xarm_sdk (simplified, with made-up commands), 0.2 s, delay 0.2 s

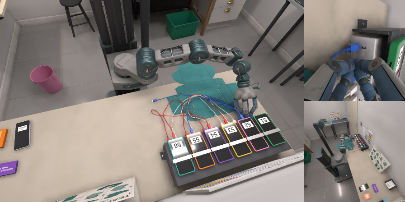R 566 577 864, 76 1 -64, 46 -70 54, 0, tips 0 -9 159, 11 0 160, 0 10 159, -12 0 159. Base. Camera 779 -64 1668, -47 17 -86, 29 96 2
arm.set_servo_cartesian([565.9, 576.6, 863.6, 140.0, -32.7, 57.7])
arm.set_gripper_position(0)
arm.move_thumb(0.0, -8.9, 159.4)
arm.move_index(11.2, 0.0, 159.6)
arm.move_middle(0.0, 9.7, 159.0)
arm.move_ring(-11.7, 0.0, 159.3)
base.move(0.0, 0.0, 0.0)

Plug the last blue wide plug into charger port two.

arm.set_servo_cartesian([564.3, 577.3, 864.5, 139.6, -32.9, 57.8])
arm.set_gripper_position(105)
arm.move_thumb(0.0, -18.9, 158.4)
arm.move_index(19.6, 0.0, 157.3)
arm.move_middle(0.0, 19.3, 157.6)
arm.move_ring(-19.8, 0.0, 157.9)
base.move(0.1, 0.0, -0.1)
